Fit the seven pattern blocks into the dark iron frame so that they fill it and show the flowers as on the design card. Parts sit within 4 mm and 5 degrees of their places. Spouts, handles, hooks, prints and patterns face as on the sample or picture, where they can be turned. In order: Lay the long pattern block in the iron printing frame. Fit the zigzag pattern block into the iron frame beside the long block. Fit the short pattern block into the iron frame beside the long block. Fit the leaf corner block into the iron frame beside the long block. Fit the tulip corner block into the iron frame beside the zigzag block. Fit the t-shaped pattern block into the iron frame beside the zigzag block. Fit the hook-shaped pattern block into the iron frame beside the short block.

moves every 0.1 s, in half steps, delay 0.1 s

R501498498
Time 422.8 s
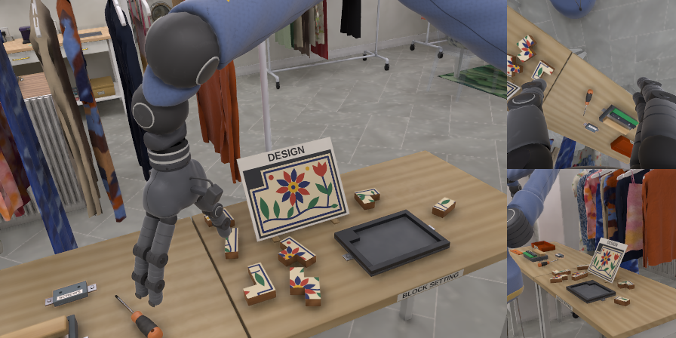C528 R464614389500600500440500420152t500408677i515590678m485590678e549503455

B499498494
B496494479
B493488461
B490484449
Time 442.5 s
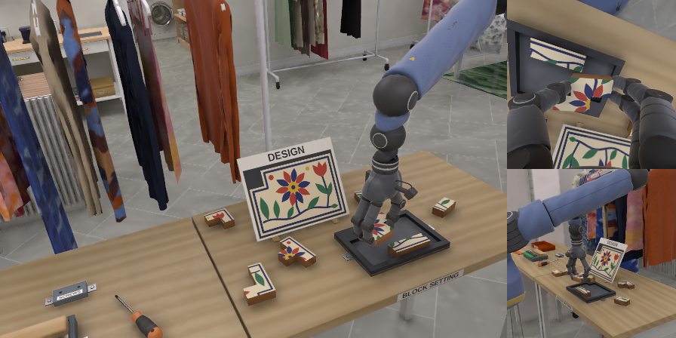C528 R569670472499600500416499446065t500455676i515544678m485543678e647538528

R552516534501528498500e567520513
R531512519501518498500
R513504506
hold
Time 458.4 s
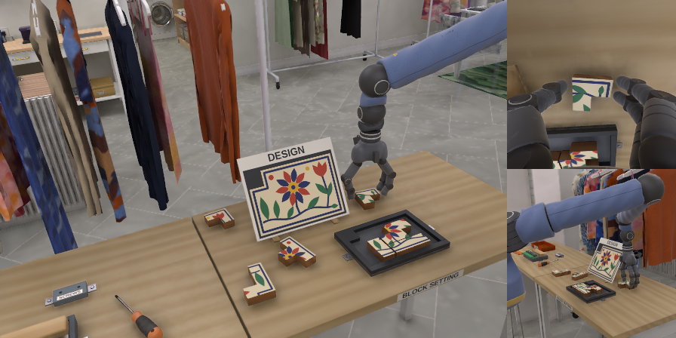C528 R575682537499600499597501522082t500447677i515552678m485552678e675551533

hold
hold
Rt500505500i500495500m500495500
hold
Rt500505500i500495500m500495500
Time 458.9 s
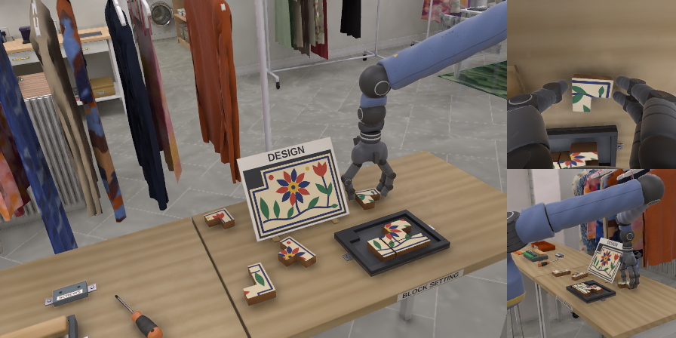C528 R576682537499600499597501522079t500449677i515550678m485550678e675551533

Rt500505500i500495500m500495500
Rt500505500i500495500m500495500
Rt500505500i500495500m500495500
Rt500500499i500500501m500500501
Rt500504499i500498500m500498500
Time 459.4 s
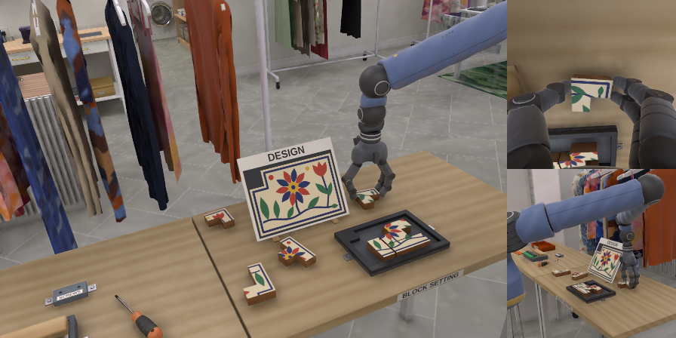C528 R576682537499600499597501522068t500454677i515545678m485545678e675551533

Rt500508499i500494499m500494499
Rt500512499i500491499m500491499
hold
Rt500512499i500491499m500490499
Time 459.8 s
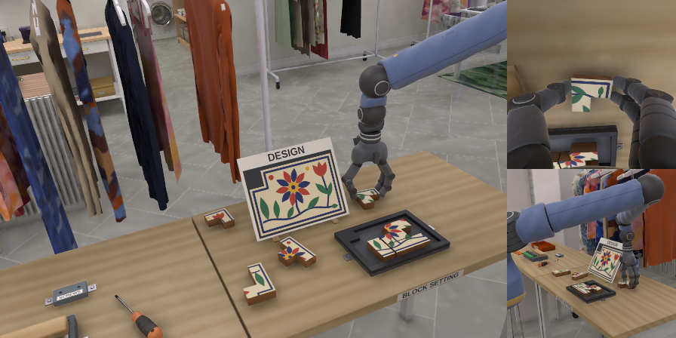C528 R576682537499600499597501522066t500455676i515544678m485544678e675551533

Rt500511498i500490499
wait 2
R500482497
R500466497
R501444496502502501500e507474493
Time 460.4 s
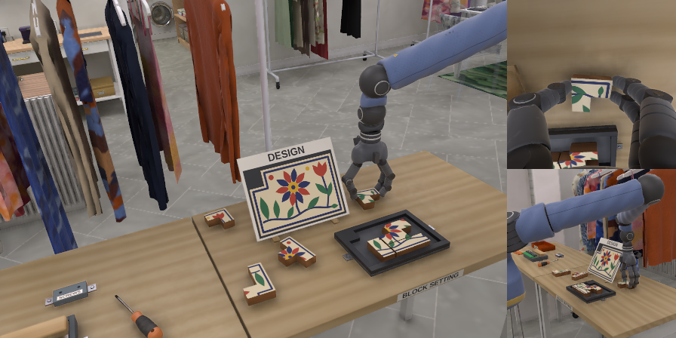C528 R576681537499600499597501522065t500456676i515544678m485544678e675551533

R504430491500504500500e514464490
R509440477500514500500
R518464461501528498500
R528486439500544500500
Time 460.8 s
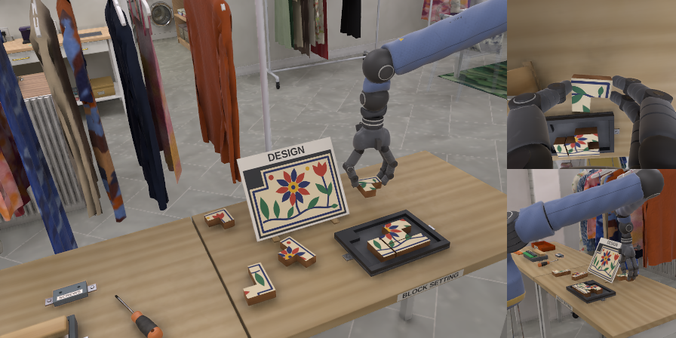C528 R576670535499600500598501518065t500456676i515544678m485544678e679544532

R538494422500556500500
R545498407500566500500e539514500
R545498400500572500500e534510500
R548498397497576500500e533512499
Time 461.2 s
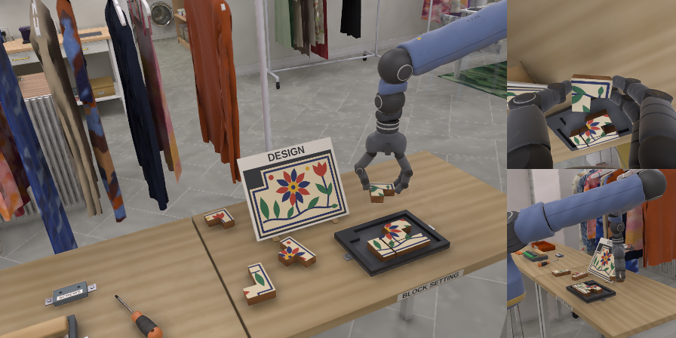C528 R584668521499600501598502479065t500456676i515544678m485544678e686546531

R548498397497576500500e530512499
R547498398497574500500e523512499
R545500404498570499500e514510500
R541508414498562499500e508512503
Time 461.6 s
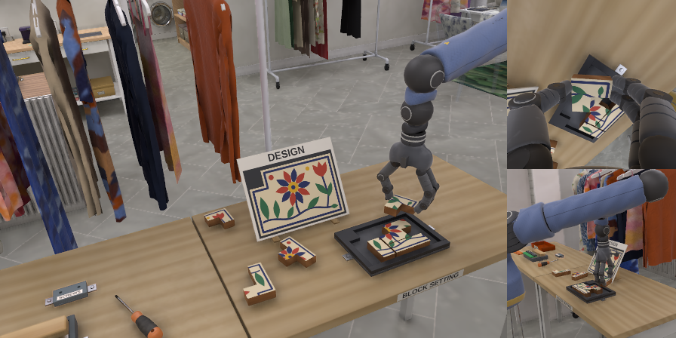C528 R594668500498600501573502431065t500456676i515544678m485544678e691547531

R533516425498554499500e501518506
R523516446497540500500e505516503
R515512464497524500500
R508504481498512499500
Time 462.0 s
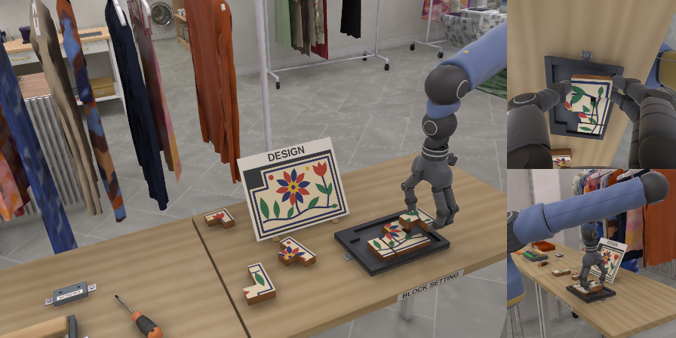C528 R601671485498600501541502409065t500456676i515544678m485544678e691549532

hold
R500498497
hold
R500498497
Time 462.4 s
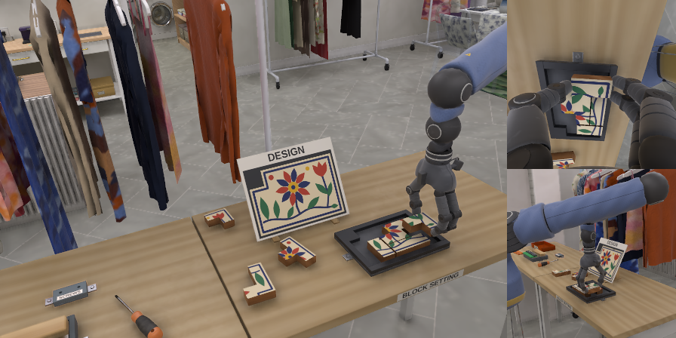C528 R602672482499600501536501407065t500456676i515544678m485544678e690550532

R500506497
R501516496499498502500
R501518496
R499514494
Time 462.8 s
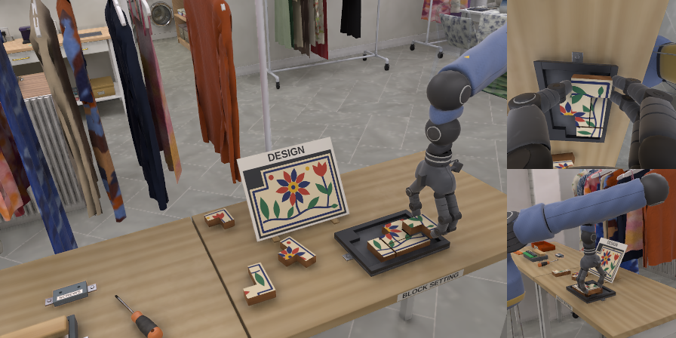C528 R602674482499600500536501407065t500456676i515544678m485544678e690551532

R498512496
R500512497
R502512497
R503510495
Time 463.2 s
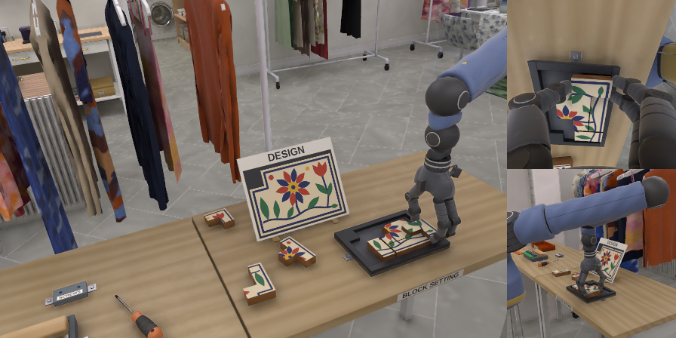C528 R602678482498600500537501407065t500456676i515544678m485544678e689554533

R502508494
R502506494
hold
hold
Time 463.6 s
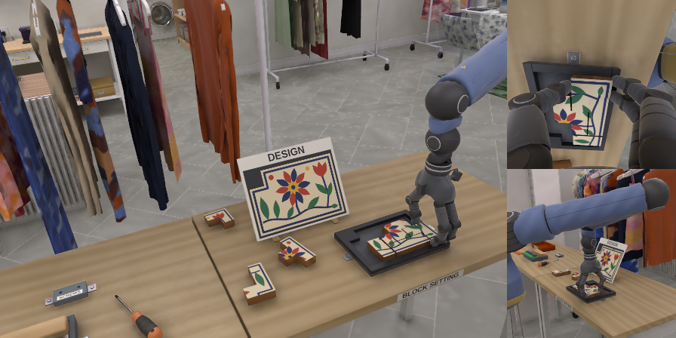C528 R603680482498600500537500407065t500455676i515543678m485543678e689555533

Rt500507499i500495499m500495499
Rt500501500i500499500m500499500
Rt500499500i500502500m500502500
Rt500498500i500503500m500503500
Rt500497500i500505500m500505500
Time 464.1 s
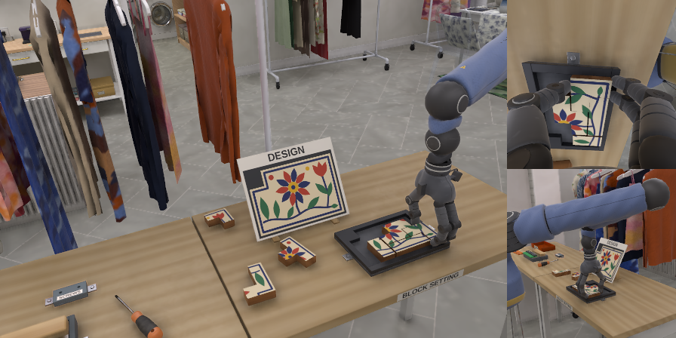C528 R603680482498600500537500407067t500453677i515543678m485543678e689555533

Rt500496500i500506500m500506500
Ri500506501m500506501
Ri500506501m500506501
Ri500505501
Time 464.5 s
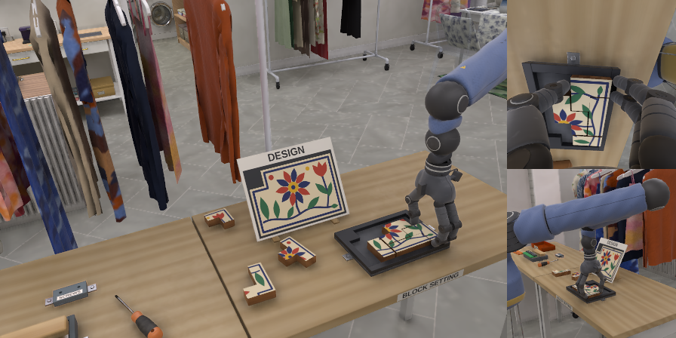C528 R603680482498600500537500407075t500449677i515547677m485547678e689555533

Ri500505501m500505500
Rm500500499
Ri500505501m500498500
Ri500499500
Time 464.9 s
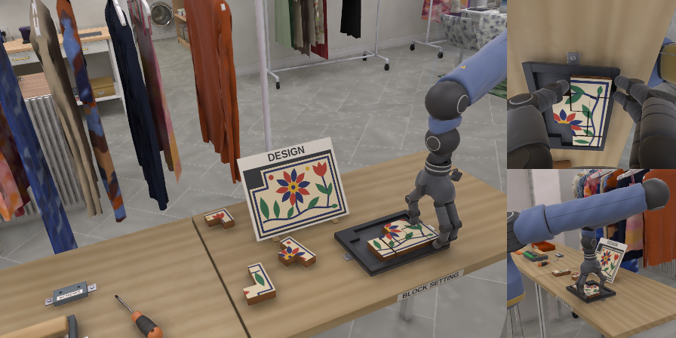C528 R603680482499600500537500407080t500449677i515551678m485552678e689555533

hold
R500496497i500497499m500499500
hold
R500496497t500498500i500501500m500502500
R500486497
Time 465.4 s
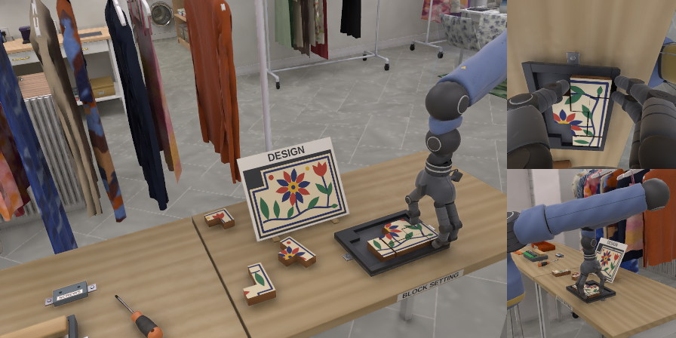C528 R603680482498600500537501407078t500449677i515550678m485550678e689555533

R500470497e512482494
R497454498e511472491
R491446496501498498500e507466493
R476460493501494498500
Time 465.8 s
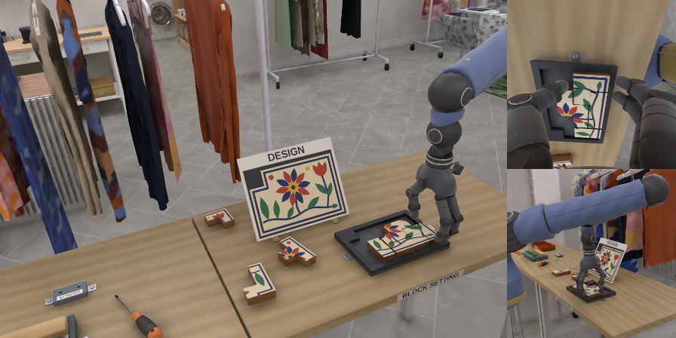C528 R603674482498600500537501407081t500447677i515551678m485551678e690552532

R460480491500492500500
R441494490500488500500
R426496487500484500500
R408496485500480500500e407488501
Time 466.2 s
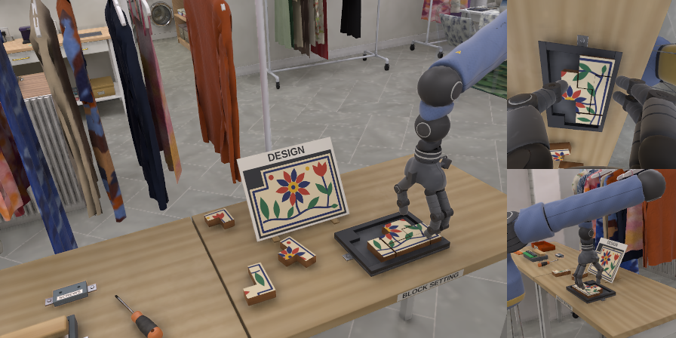C528 R593670480499600500543501410081t500447677i515551678m485551678e682547532

R395498483502476501500e393488496
R384498480502474501500e388490493
R380498480502474501500e386498489
R379496481500472500500e391500485
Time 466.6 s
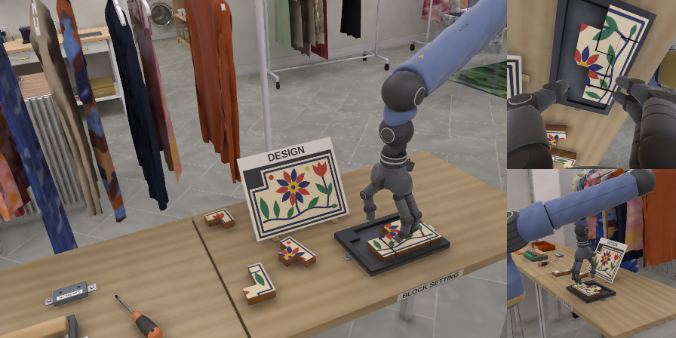C528 R570670477499600500558501419082t500447677i515551678m485551678e658544531

R379496484500472503500e396500478
R381498485500472503500e401498475
R380498487500472503500e401500470
R379498488502470501500
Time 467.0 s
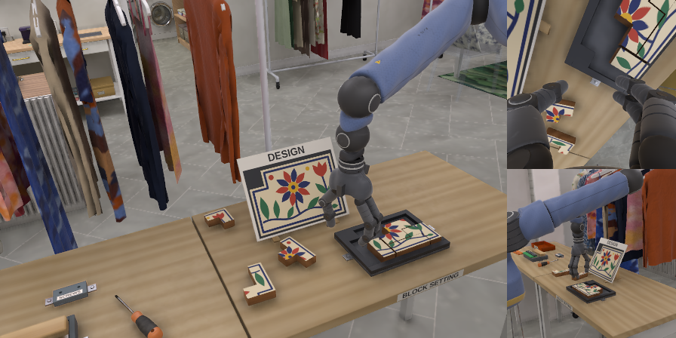C528 R545670474499600500574501432082t500447677i515551678m485551678e634543526

R378496490502470501500
R379496491500470503500
R379496496500470503500e411502457
R379498498502470501500e410500451
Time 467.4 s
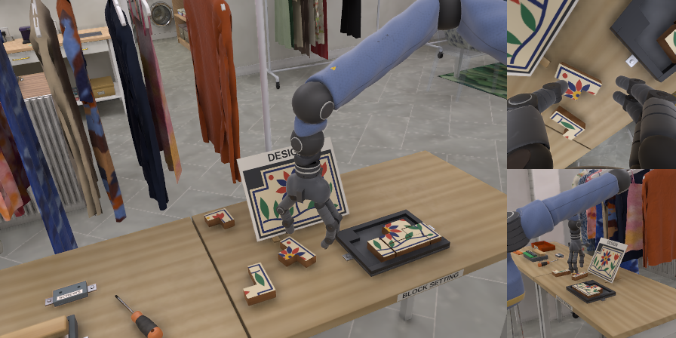C528 R519670473499600499587500450082t500447677i515551678m485551678e612543518

R380498501502470501500e410502447
R379498506500468503500
R379496513500468503500
R382498522503466502500
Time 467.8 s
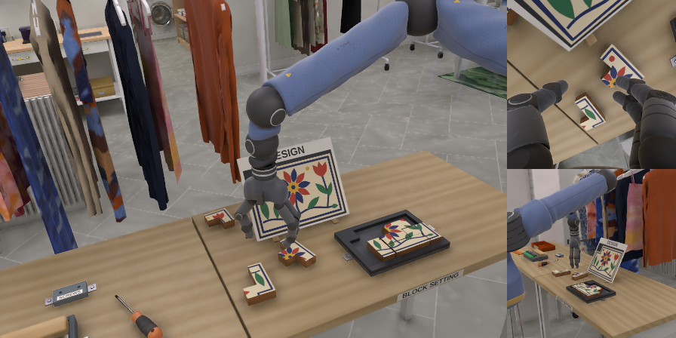C528 R493670474500600499596500472082t500447677i515551678m485551678e593543506

R383498528503466502500
R386496540502466501500
R395496553502466501500e421518425
R406496571503466502500e427522427
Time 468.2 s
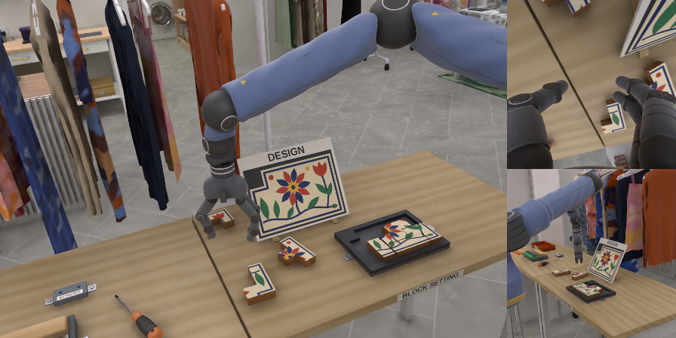C528 R469670481500600499600500496082t500447677i515551678m485551678e575545492

R418496586502466504500
R438496599503466502500e443558448
R461498605503466502500e451574461
R488500601502470501500e470566479
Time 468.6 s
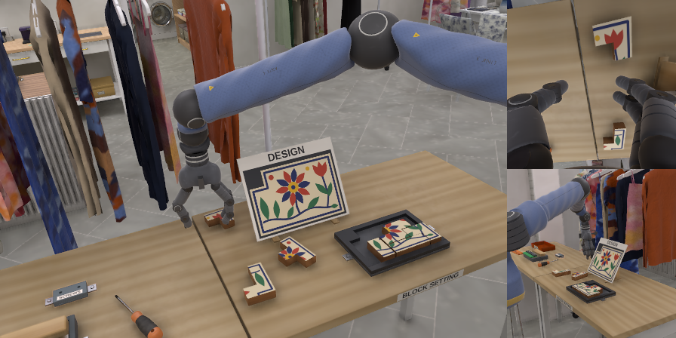C528 R453669499500600499598500521082t500447677i515551678m485551678e561552478

R509500592502474501500e486542492
R527504573503478502500e504522512
R535510551504482501500e513520524
R533514530503488500500e514522525
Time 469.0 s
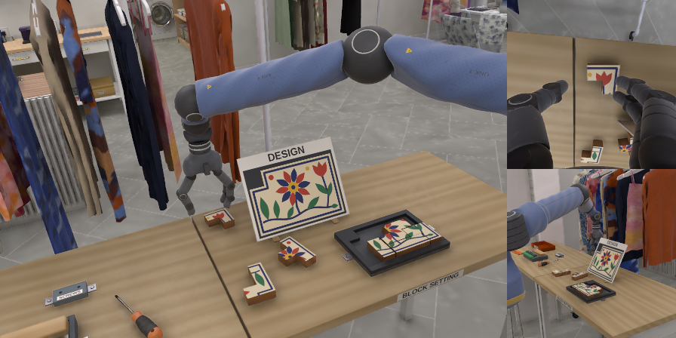C528 R455671517499600499592501539082t500447677i515551678m485551678e558559477

R521514515500492500500e507522515
R510508507e499522504
R504502498
hold
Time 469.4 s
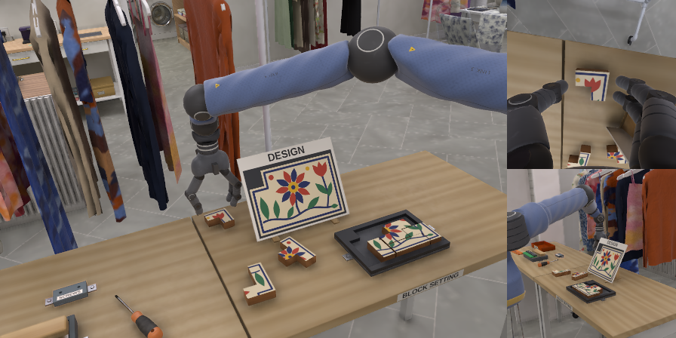C528 R458673520499600499590501544082t500447677i515551678m485551678e562561482

hold
hold
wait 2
R505498496
hold
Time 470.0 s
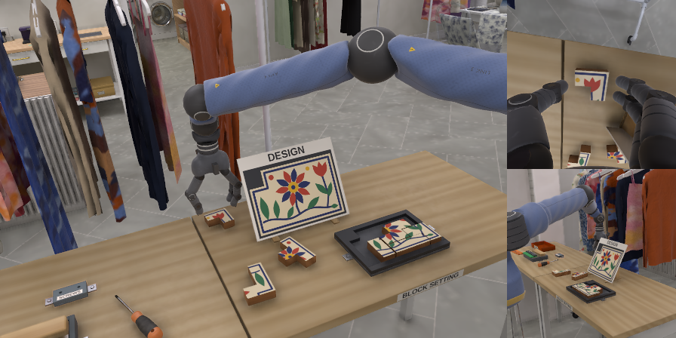C528 R458673520499600500590501544082t500447677i515551678m485551678e562561482

hold
hold
R497512500
R496526502
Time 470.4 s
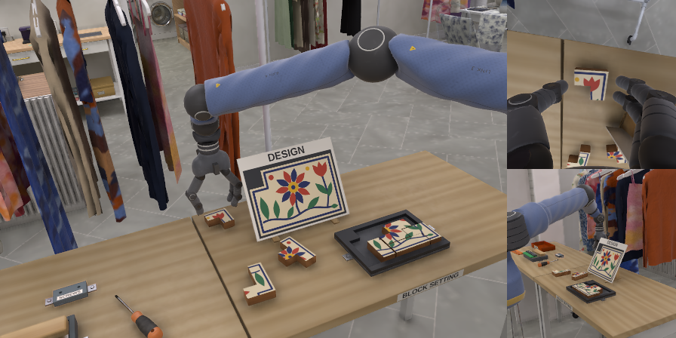C528 R459673520499600500590501544082t500447677i515551678m485551678e562561483

R496536499
R498530499
R501522496
R502514497
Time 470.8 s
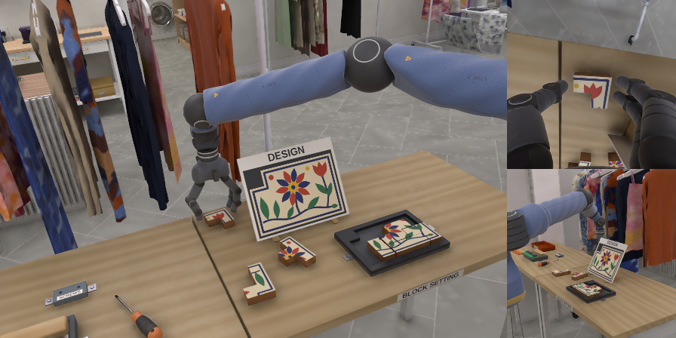C528 R457680521500600499590501544082t500447677i515551678m485551678e560566481

R502506497
hold
hold
Rt500504500i500496500m500496500
Rt500505500i500495500m500495500
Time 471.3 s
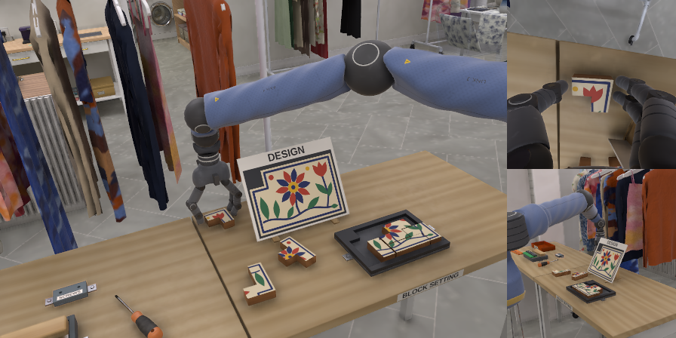C528 R458682521499600499590501544082t500447677i515551678m485551678e560568481

Rt500505500
Rt500505500i500495500m500495500
Rt500505500i500495500m500495500
Rt500505500i500495500m500495500
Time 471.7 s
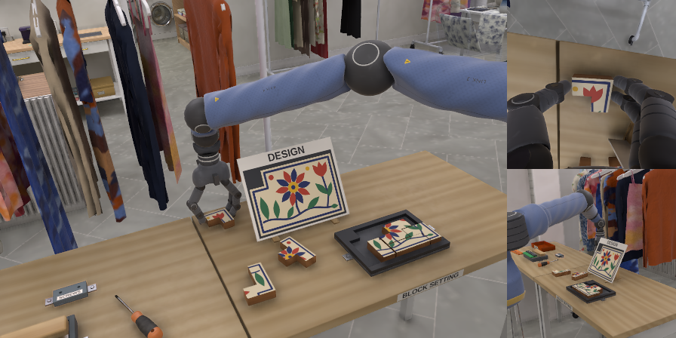C528 R458682521499600500590501544070t500453677i515546678m485546678e560567481

Rt500500499i500495500m500499500
Rt500504499i500497499m500497499
Rt500508499i500495499m500494499
Rt500513499i500493499m500492499
hold
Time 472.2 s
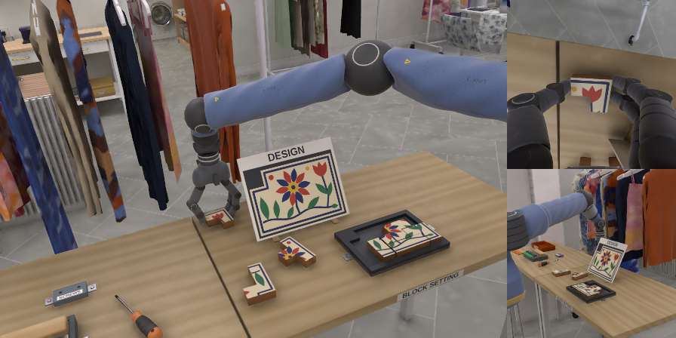C528 R458682521499600500590501544067t500454676i515544678m485544678e560568481

Ri500491499m500491499
Rt500511498
hold
R502498497501500498500
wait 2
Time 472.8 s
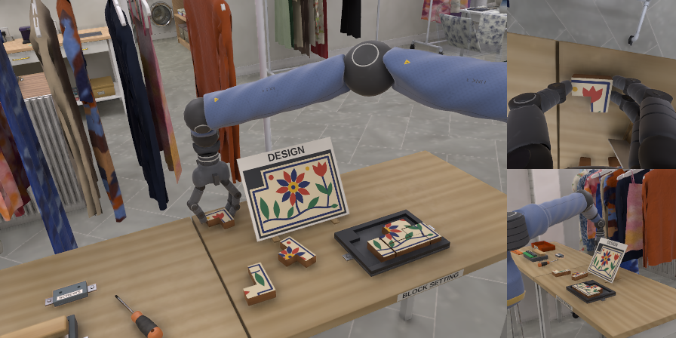C528 R457682521500600500590500544065t500456676i515544678m485544678e560568481

R502484497
R502466497
R502442497
R500432493
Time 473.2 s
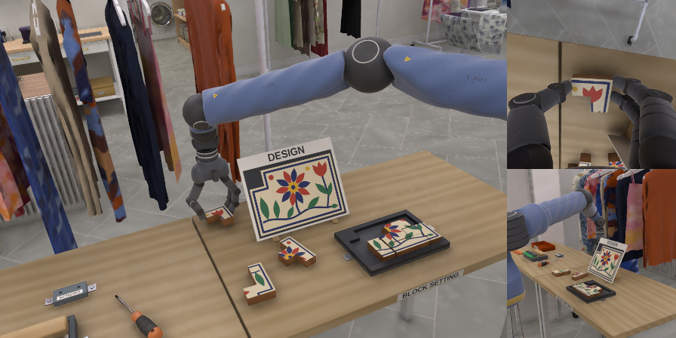C528 R457678521500600500590500544065t500456676i515544678m485544678e560566480

R491442484
R483466471
R479488453
R480496437500502500500
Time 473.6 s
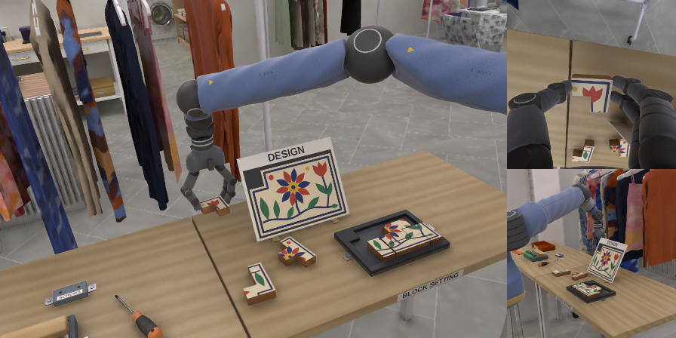C528 R455668517500600500590500544065t500456676i515544678m485544678e559559478

R491498415
R508496401
R532498391500502500500
R556498392
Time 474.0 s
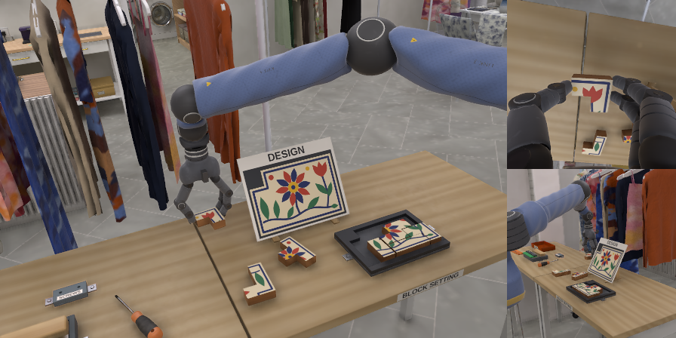C528 R454668499500600500590500543065t500456676i515544678m485544678e560555478

R579498404
R598498419
R613498440498502499500
R620498457
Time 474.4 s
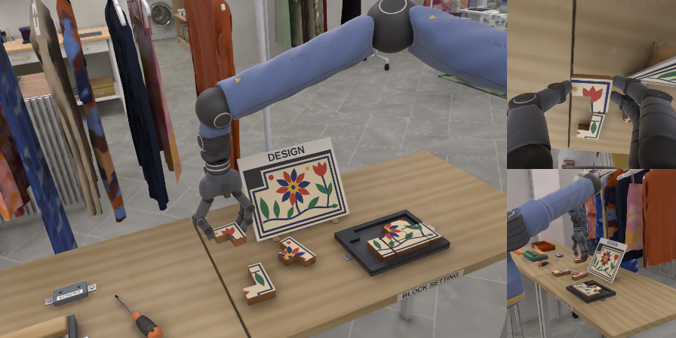C528 R471668481499600501591500542065t500456676i515544678m485544678e573547491

R626498473497502498500
R627498486497502498500
R629498497497502498500
R629498505e596490558
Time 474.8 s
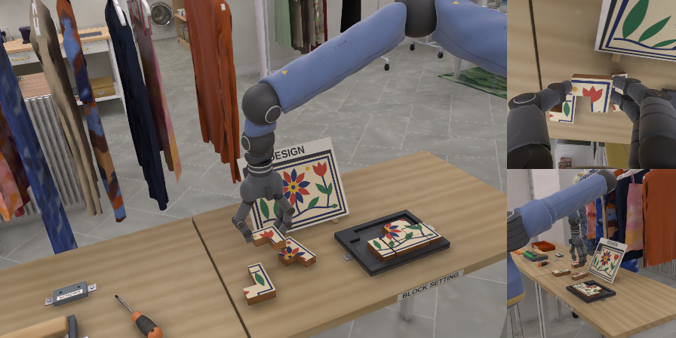C528 R497668476499600501591501541065t500456676i515544678m485544678e592544506

R627498513498502496500
R628498519
R626498525500502497500
R626498529498502499500e613498545
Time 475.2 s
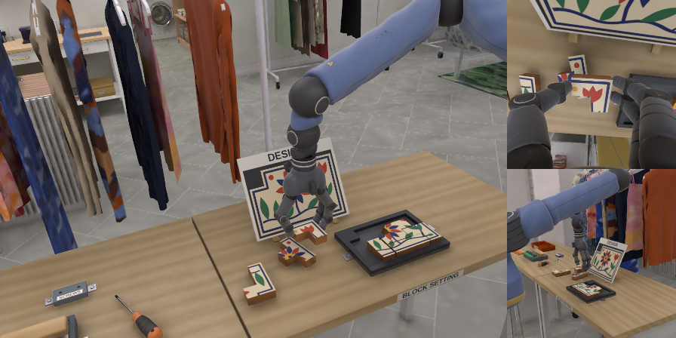C528 R524668479499600500592501540065t500456676i515544678m485544678e613541518

R625498534e615498539
R623498537500502497500e617502535
R621498540e622502532
R621498540500502497500e624506526
